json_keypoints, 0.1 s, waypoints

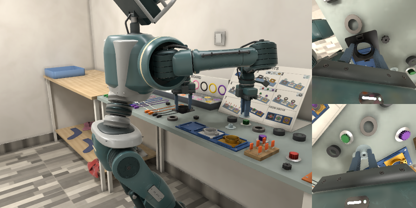R 489 -141 83, 0 0 -100, -24 -97 0, 21. L 304 92 79, 0 1 -100, 95 -31 -1, 55. Base. Camera -372 -1037 456, 41 87 -26, 90 -43 -3
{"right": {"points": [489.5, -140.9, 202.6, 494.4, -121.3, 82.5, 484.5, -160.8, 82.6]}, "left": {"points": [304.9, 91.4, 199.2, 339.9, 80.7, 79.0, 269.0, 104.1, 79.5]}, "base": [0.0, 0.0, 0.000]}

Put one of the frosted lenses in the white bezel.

{"right": {"points": [488.2, -140.0, 202.7, 493.2, -123.4, 82.7, 484.5, -157.1, 82.8]}, "left": {"points": [300.6, 19.2, 185.7, 331.2, 8.7, 65.1, 266.0, 30.8, 66.3]}, "base": [0.1, -0.1, 0.000]}
